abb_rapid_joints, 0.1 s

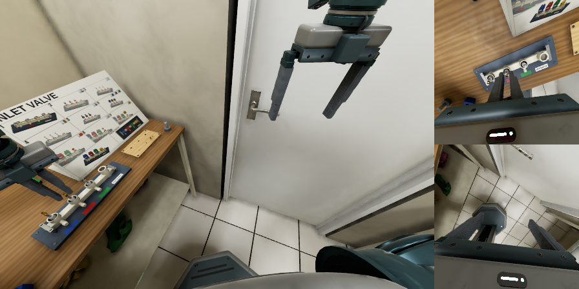R joints -13 137 40 125 -42 79 -121, 391 -267 315, 0 0 -100, -12 -99 0, 128. L joints 114 79 -109 130 -83 91 -85, 416 419 89, 0 0 -100, 71 -71 0, 15. Torso joints 637. Base. Camera 133 -13 513, 69 -12 -72, -18 -98 0
T_ROB_R: MoveAbsJ [-12.5,136.6,40.0,124.9,-42.0,79.1,-120.8], vmax, fine, tool0;
T_ROB_R: g_MoveTo 128.0;
T_ROB_L: MoveAbsJ [114.4,79.5,-108.6,130.1,-83.2,91.4,-85.1], vmax, fine, tool0;
T_ROB_L: g_MoveTo 15.0;
Set_torso [636.8];
Set_base [0.0,0.0,0.0];

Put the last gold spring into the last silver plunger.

T_ROB_L: MoveAbsJ [114.9,79.4,-108.2,130.0,-82.4,92.0,-85.1], vmax, fine, tool0;
